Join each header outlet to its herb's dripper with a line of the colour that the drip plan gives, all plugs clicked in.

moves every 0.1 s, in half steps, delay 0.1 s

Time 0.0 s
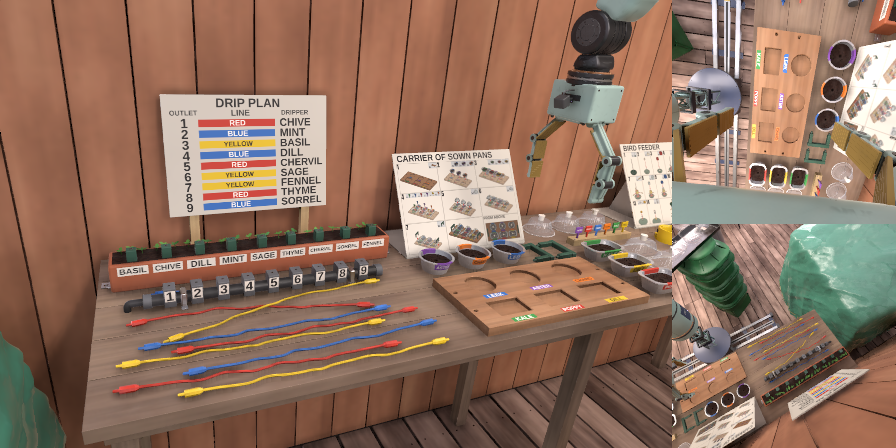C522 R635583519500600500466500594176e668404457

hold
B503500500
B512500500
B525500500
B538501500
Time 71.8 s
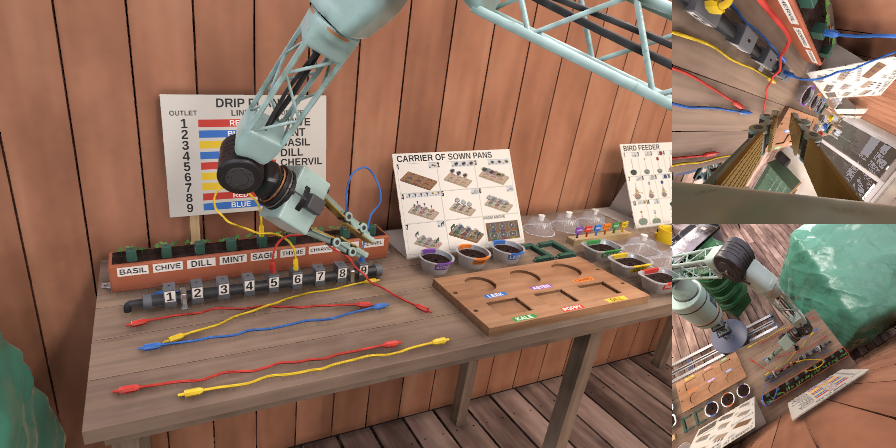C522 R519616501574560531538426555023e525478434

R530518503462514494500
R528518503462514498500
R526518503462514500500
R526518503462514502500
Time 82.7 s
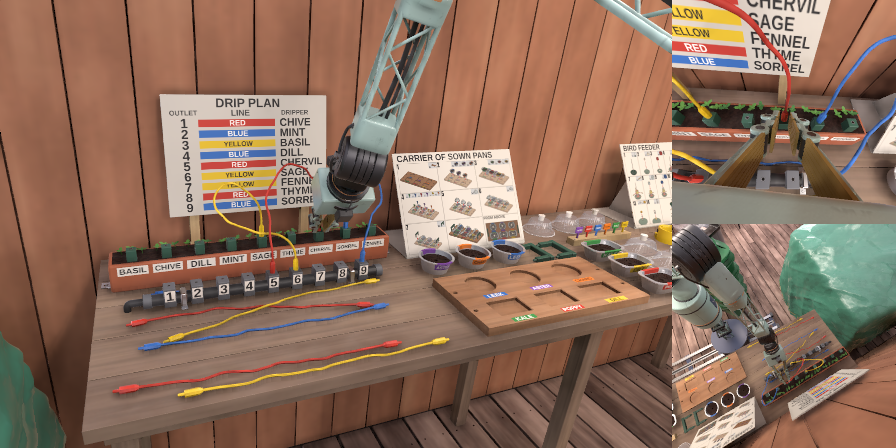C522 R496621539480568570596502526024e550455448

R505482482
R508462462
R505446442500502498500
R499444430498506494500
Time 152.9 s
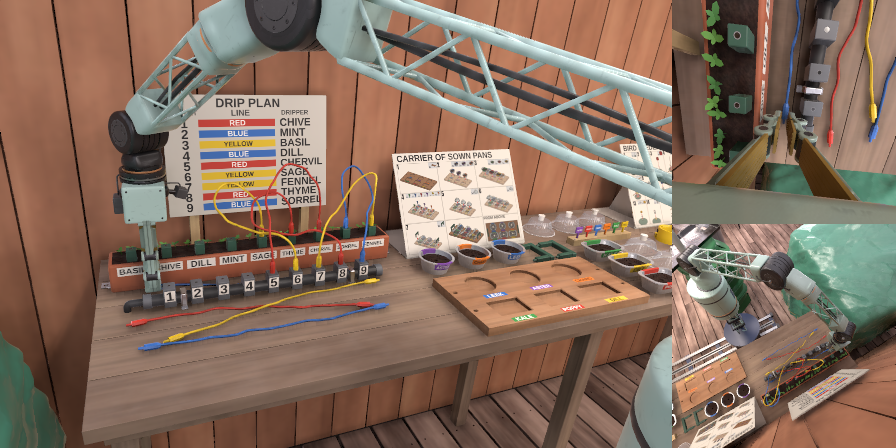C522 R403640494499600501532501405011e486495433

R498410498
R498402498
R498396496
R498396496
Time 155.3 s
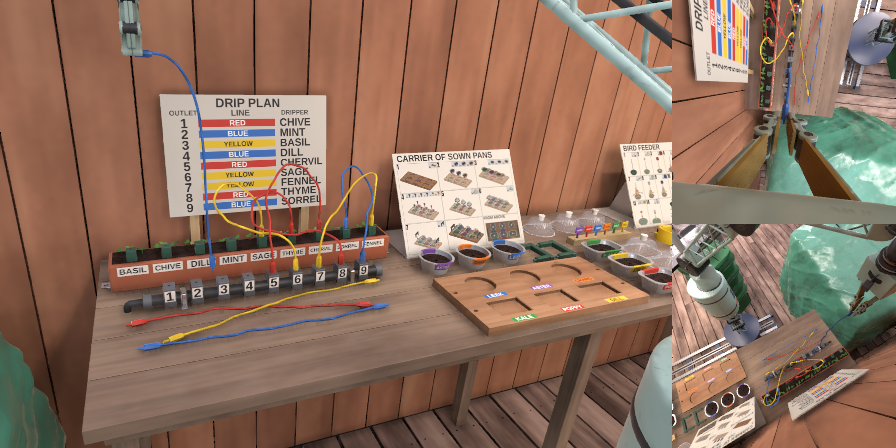C522 R408513485499600501532501405011e504444417

R510454496
R506474498
hold
hold
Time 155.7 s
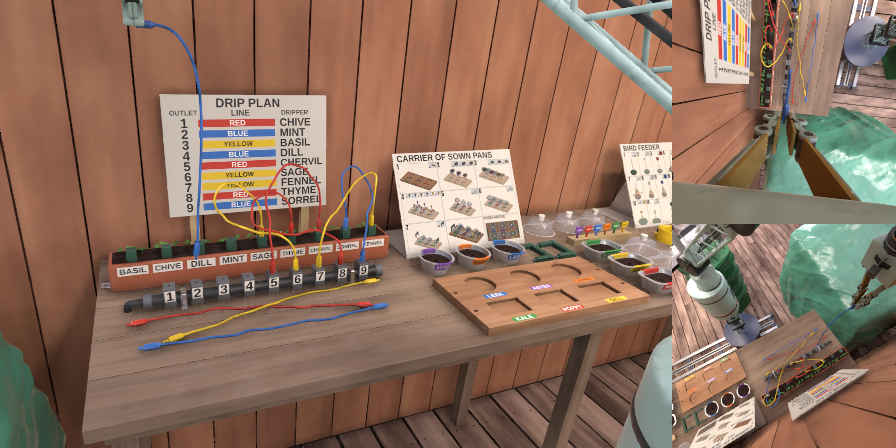C522 R410502484499600501532501405011e504444417

hold
hold
hold
hold
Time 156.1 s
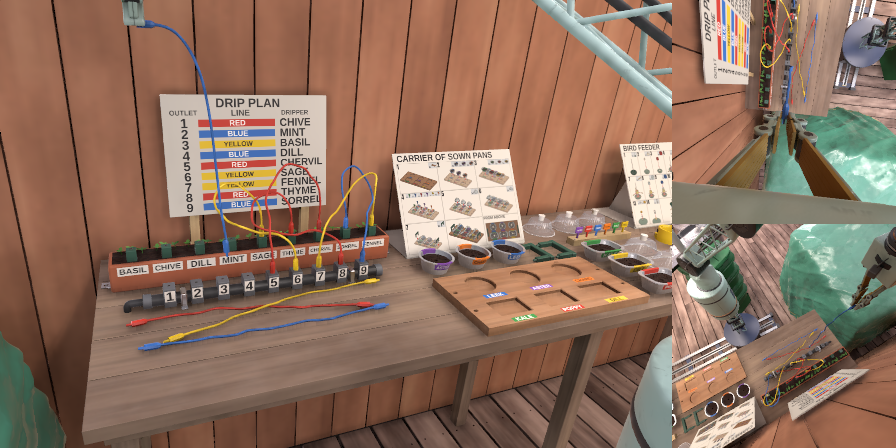C522 R410502484500600500532500405011e503446418

hold
hold
hold
hold
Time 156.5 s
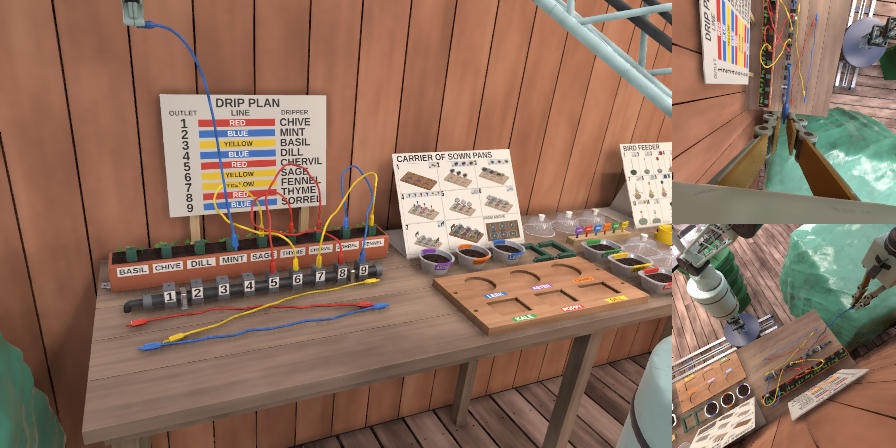C522 R410503484500600500532500405011e503446418

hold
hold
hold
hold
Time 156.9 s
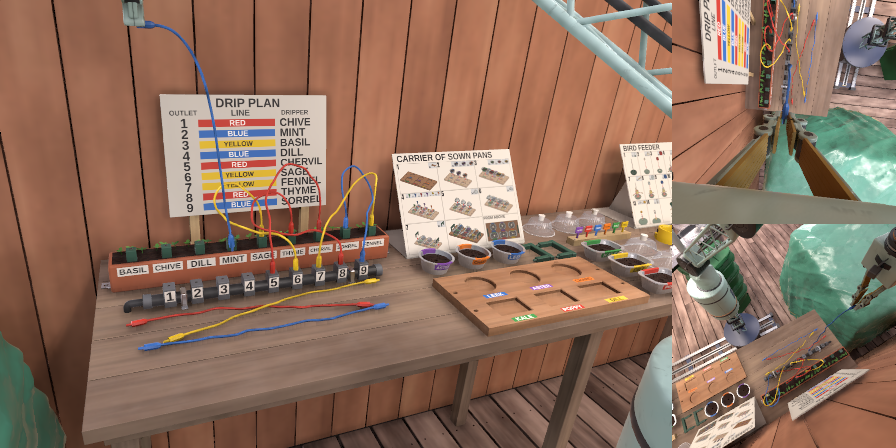C522 R410503484500600500532500405011e503446418

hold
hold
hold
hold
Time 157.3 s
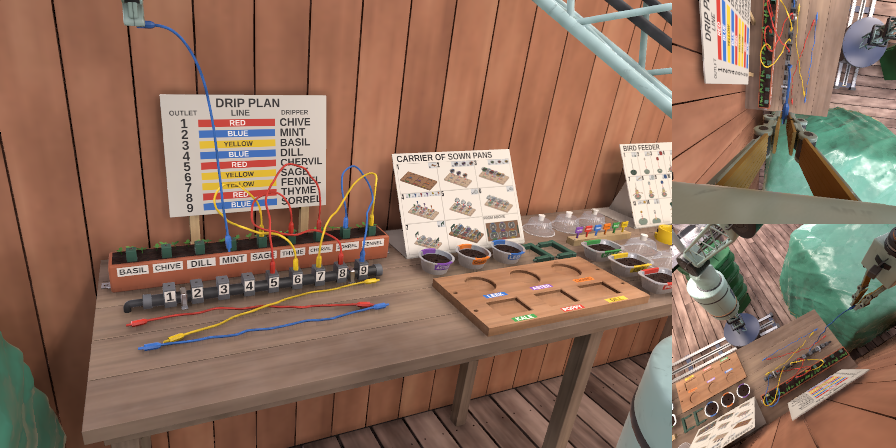C522 R410503484500600500532500405011e503446418

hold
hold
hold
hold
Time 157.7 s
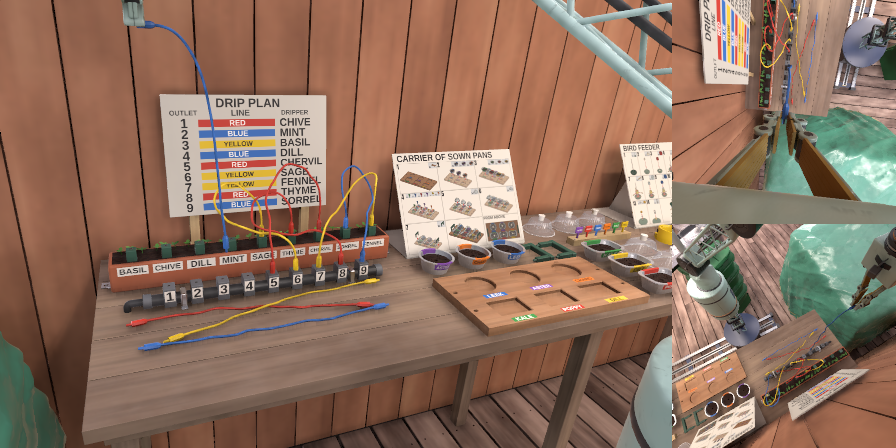C522 R410503484500600500532500405011e503446418

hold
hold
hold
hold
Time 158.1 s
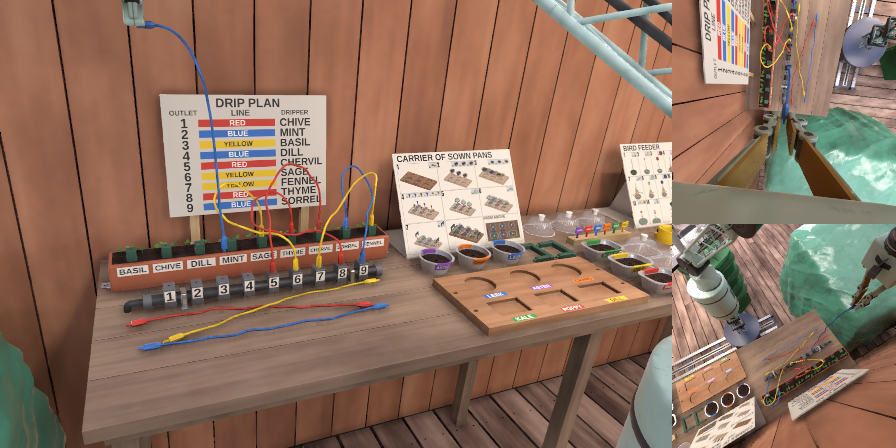C522 R410503484500600500532500405011e503446418

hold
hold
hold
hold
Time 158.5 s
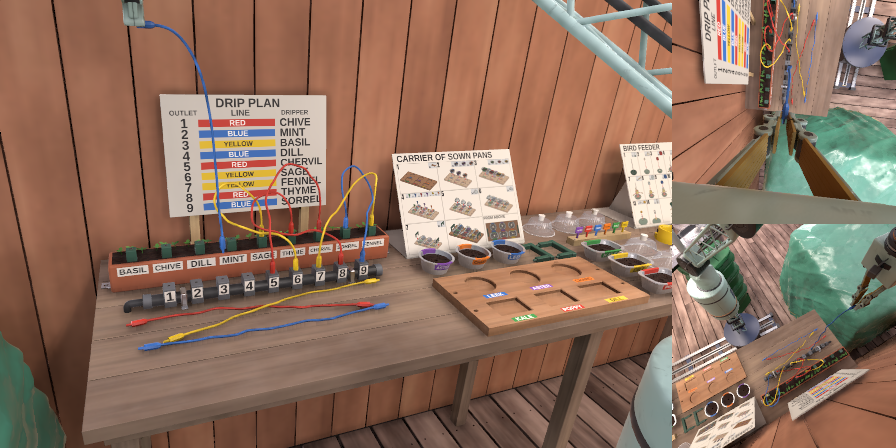C522 R410503484500600500532500405011e503446418

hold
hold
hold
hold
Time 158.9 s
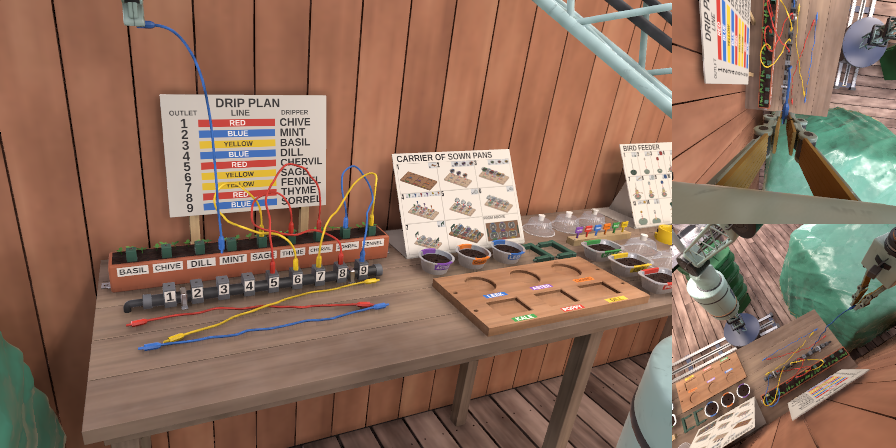C522 R410503484500600500532500405011e503446418

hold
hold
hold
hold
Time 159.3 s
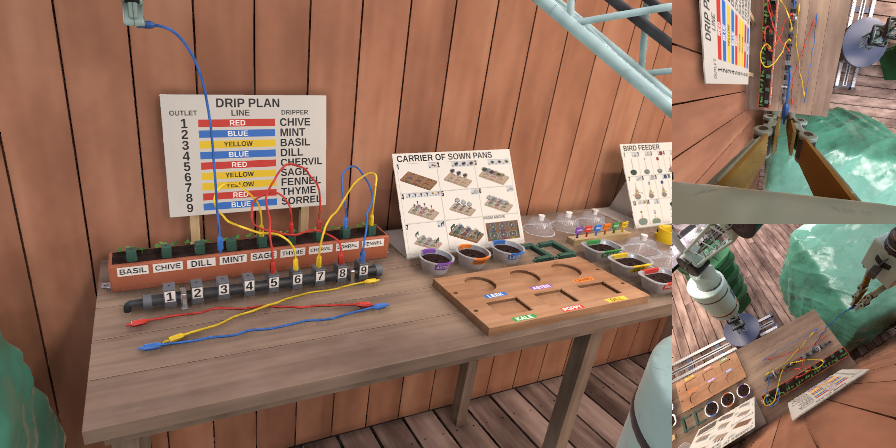C522 R410503484500600500532500405011e503446418

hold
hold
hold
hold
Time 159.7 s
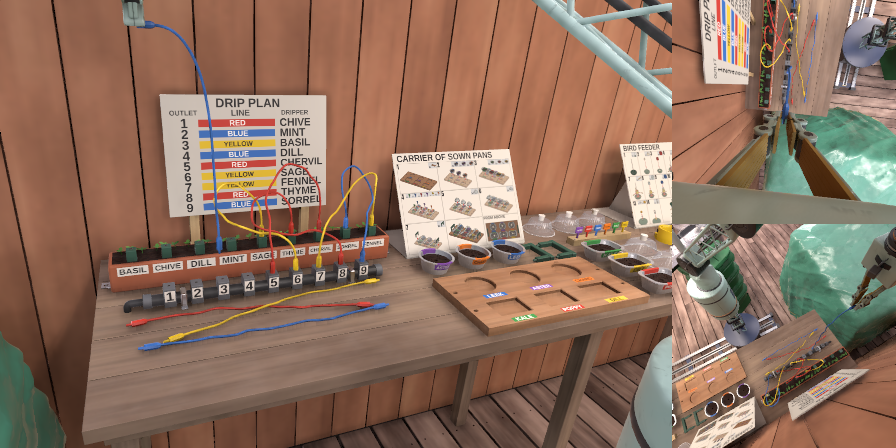C522 R410503484500600500532500405011e503446418

R519500489
R537502478
R558496467
R568496463
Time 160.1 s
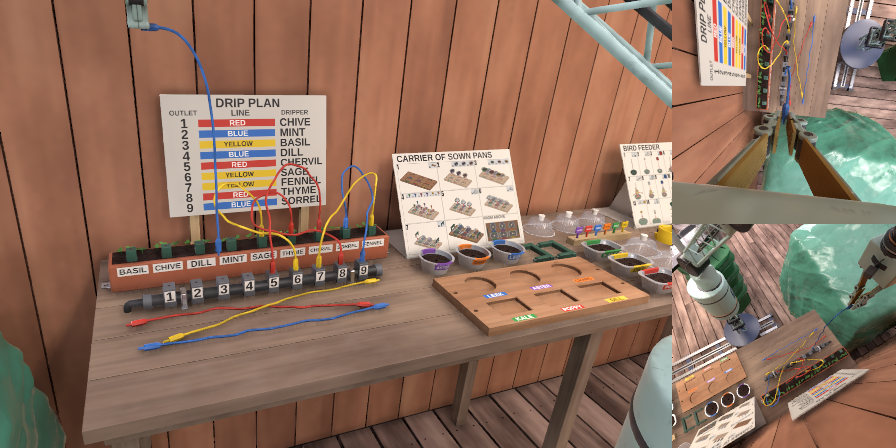C522 R413504482500600500532500405011e507439415

R584500458
R596500457
R604500461
R608500469
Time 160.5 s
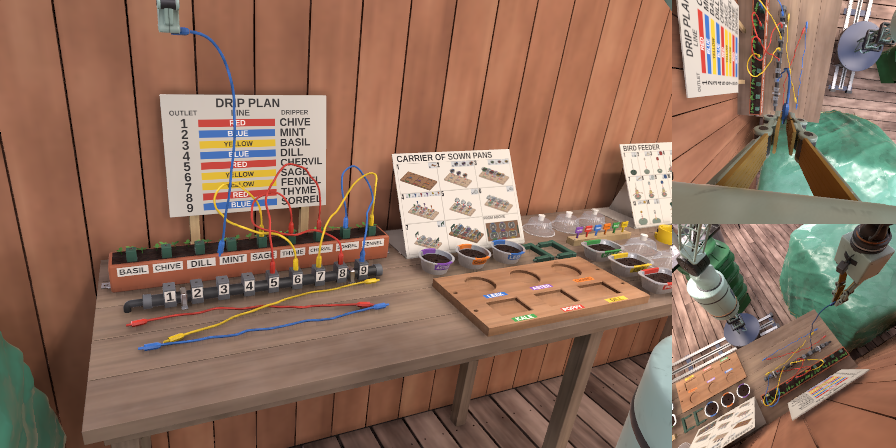C522 R430504474499600501532501405011e526416403

R607504479
R609504485
R610504493
R612502499
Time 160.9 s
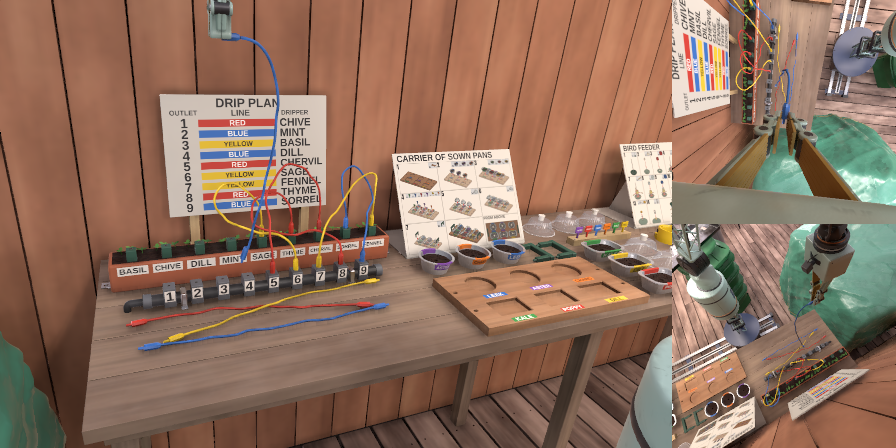C522 R452505469498600501532502405011e545401395

R612504503
R610506505
R612504505
R610504505
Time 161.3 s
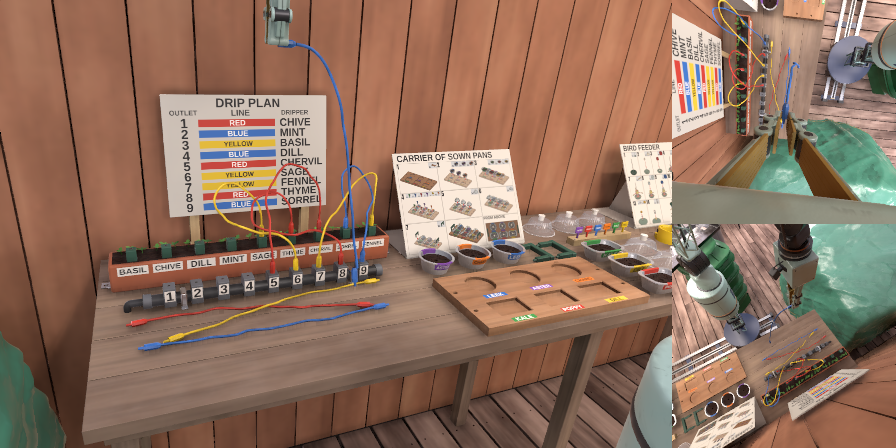C522 R476506469498600500532501405011e561393390

R610504503
R610506505
R612508503
R606516501
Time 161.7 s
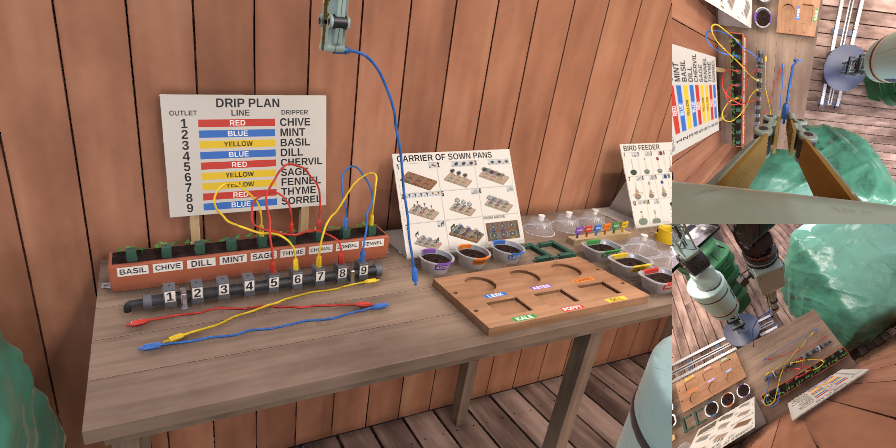C522 R499508470498600500532501405011e574387384

R577538490
R539564478
R485576469
R444574467
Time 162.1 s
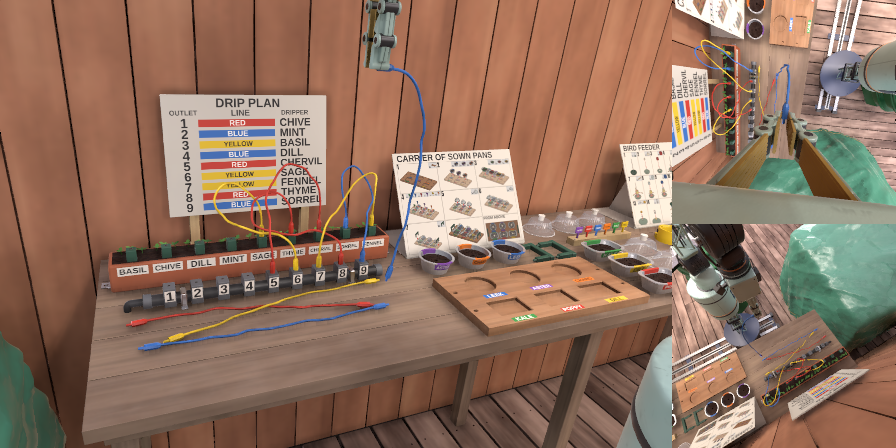C522 R516515468498600500532501405011e582384381

R420568466500498496500
R413566468
R415564468
R415566468
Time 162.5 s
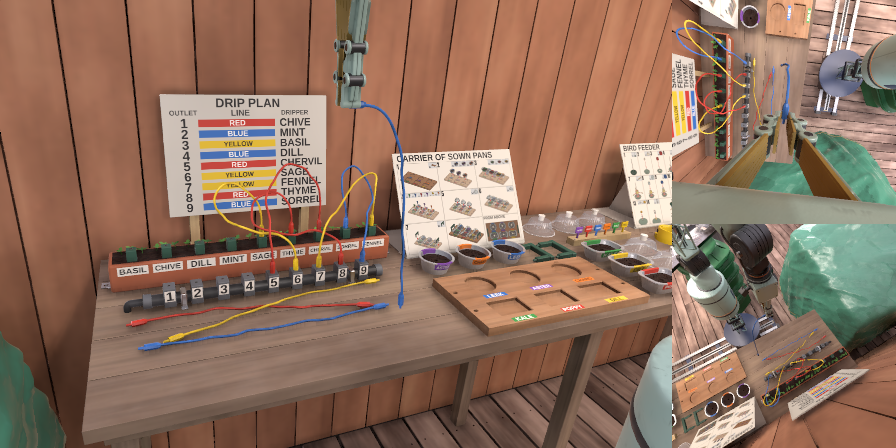C522 R502530461503600500533500405011e570388385

R415566468500498506500
R415566468
R415566468
R415566468
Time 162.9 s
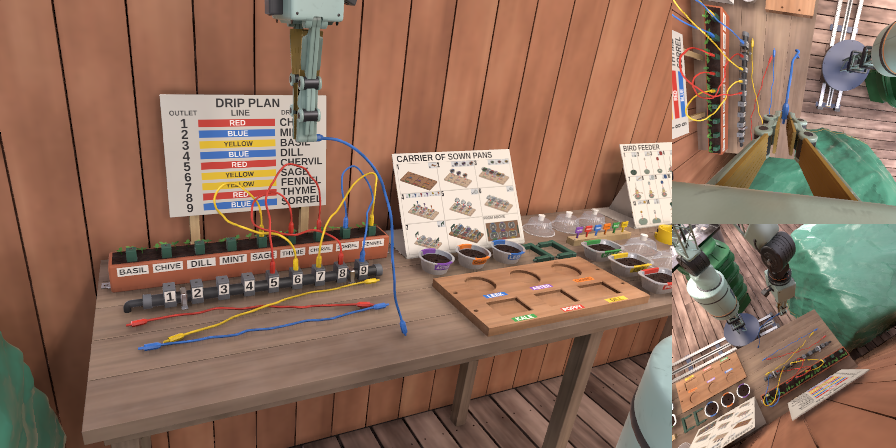C522 R484544454502600500533500406011e556394389

R417568470
R419570472
R421576472
R425578472
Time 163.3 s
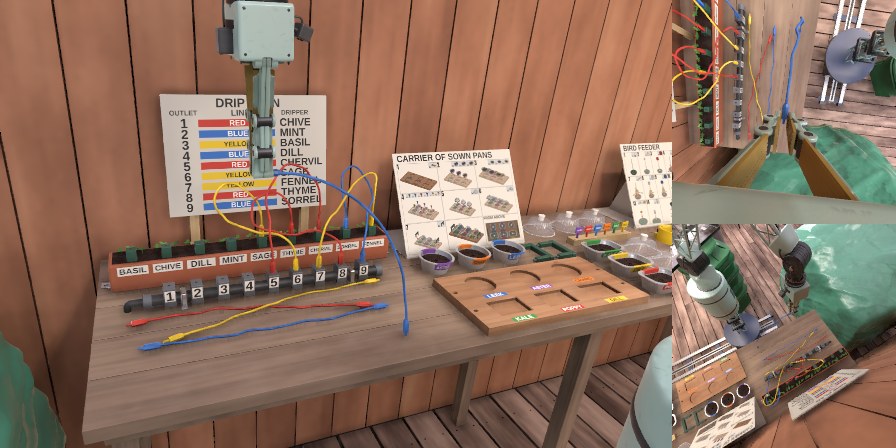C522 R467559447502600500533500406011e541402392

R427580474
R429582477500498506500
R433586477
R435588479
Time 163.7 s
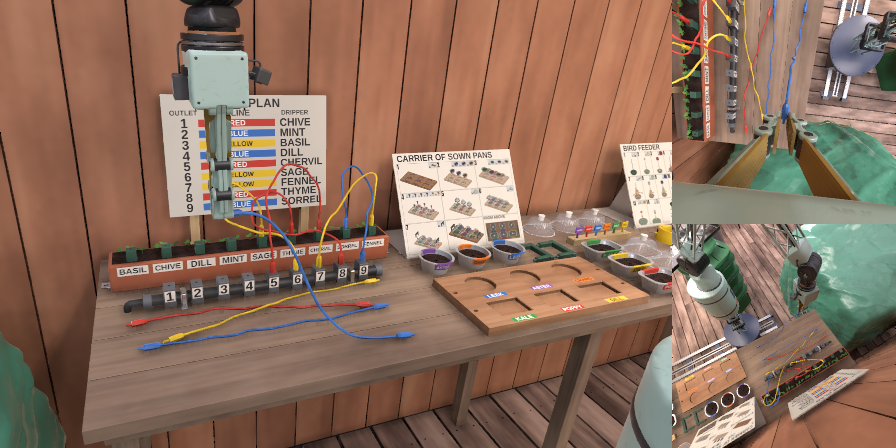C522 R452576441502600500534499406011e525412395

R437588479
R437590479
R439590479
R439592481
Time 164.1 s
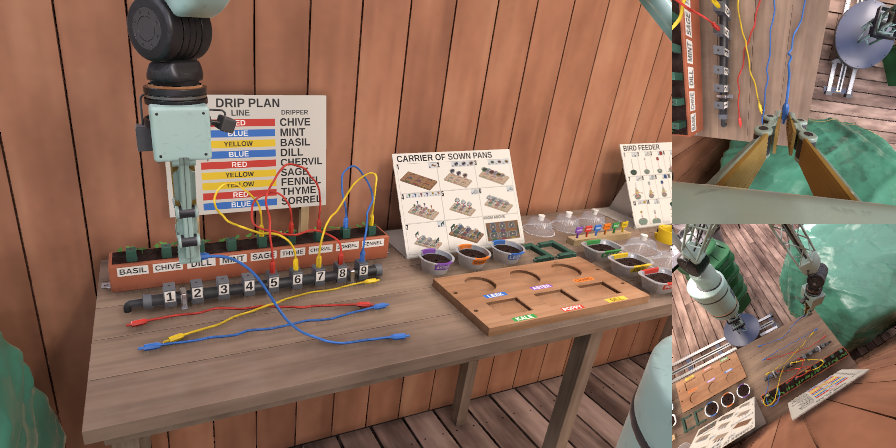C522 R439594436502600500534499406011e510425397

R441594481502498504500
R445596481
R449598483
R455598486
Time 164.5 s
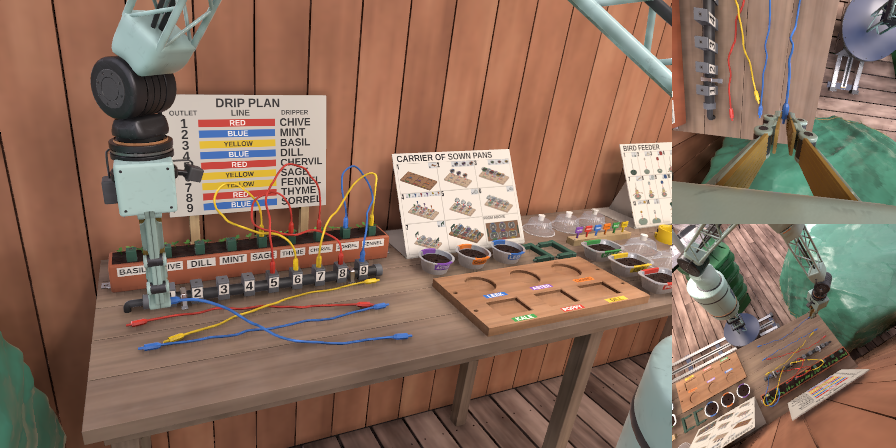C522 R427614432502600500535499406011e495441397

R460596490
R468590490
R478576495
R484564497
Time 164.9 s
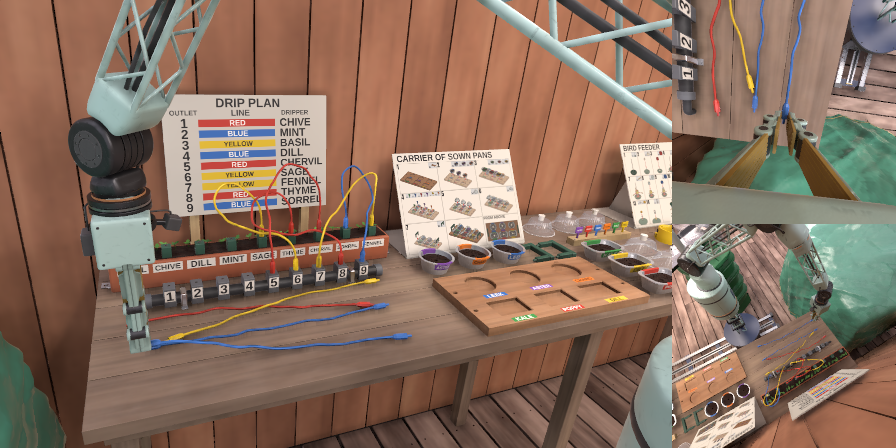C522 R419634429502600500535499406011e484457398

R490548500
R492536500
R496518500
hold
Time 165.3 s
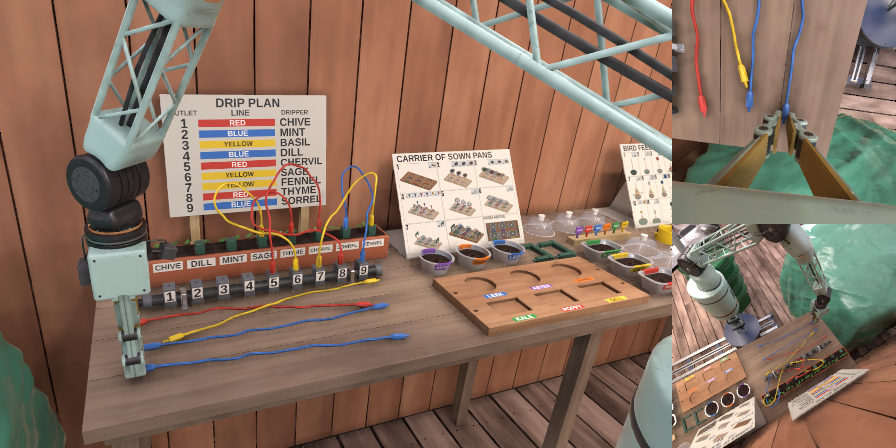C522 R416645428501600500535500406011e479465399

hold
hold
R500502500498500500512
hold
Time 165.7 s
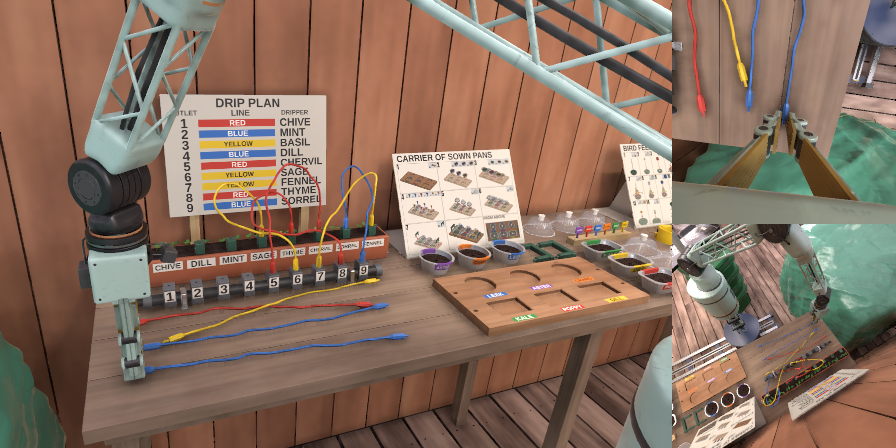C522 R416646428500600501535501406011e479465399

R500500502500500500500
hold
R502496500
R506478500496500502500
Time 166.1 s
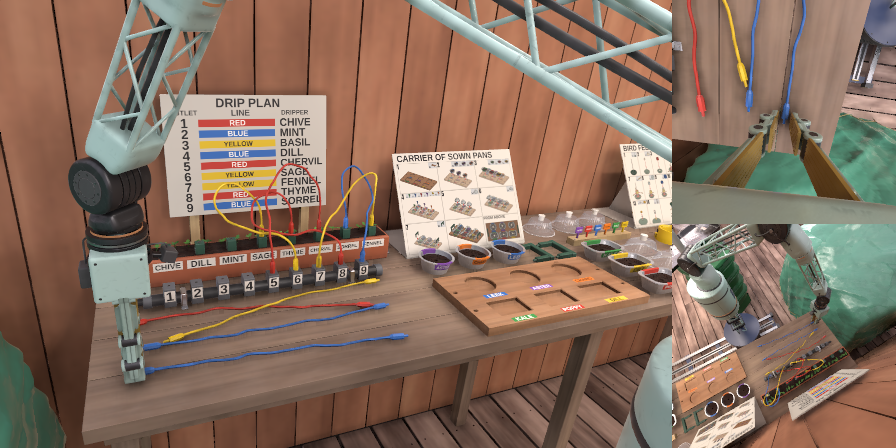C522 R416646428500600500535500406023e479466400

R512460503490498504500
R516462507478496507500
R518478507467494510500
R518488507463494516500
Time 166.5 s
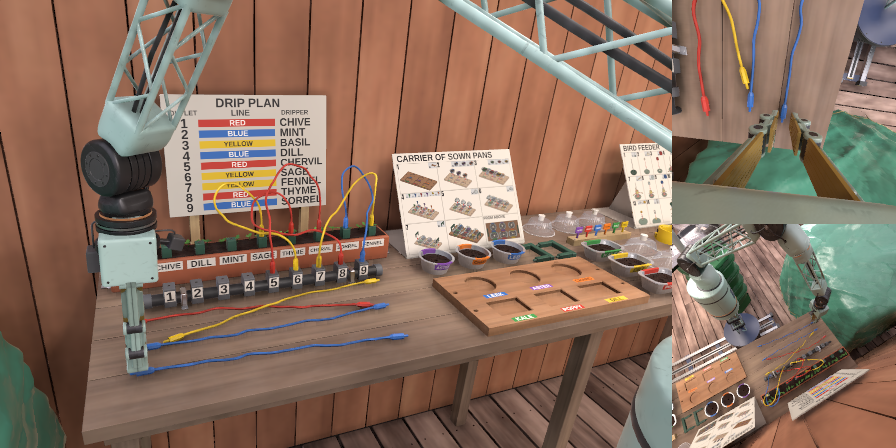C522 R418640429497600494536495407023e484461403

R518488507463494520500
R518490507465496524500
R520494509467498526500
R520494507468500530500
